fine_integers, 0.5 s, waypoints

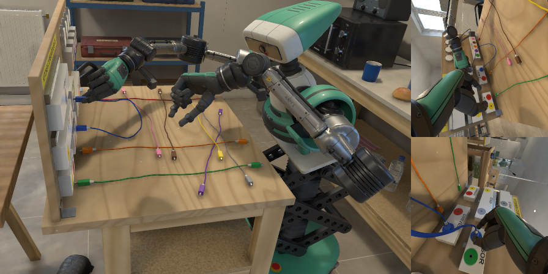R 764 74 149, 88 4 -48, -1 100 7, 8, tips 15 30 125, 15 64 126, 7 43 74, -10 40 66, -22 39 60. L 551 266 179, 66 24 -71, -35 94 0, 18, tips 16 -24 125, 15 -70 125, 6 -43 74, -10 -40 66, -21 -39 60. Base. Camera 715 1016 569, -26 -83 -50, -96 25 9
76431,7395,14864,366,20729,757,835,1546,3020,12461,1539,6363,12576,666,4347,7370,-987,4016,6582,-2161,3917,5969,55082,26638,17931,-4178,23313,1667,1801,1555,-2371,12457,1520,-6999,12532,613,-4346,7386,-1001,-4048,6569,-2113,-3883,6007,0,0,0

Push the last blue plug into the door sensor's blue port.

76951,7505,14540,363,20713,767,0,1521,4027,12292,1699,5190,12409,661,4343,7376,-988,4023,6532,-2144,3917,5972,55049,26621,17971,-4177,23311,1667,1806,1547,-2383,12457,1505,-6969,12530,655,-4279,7332,-1005,-4056,6568,-2086,-3873,6012,12,1,-1
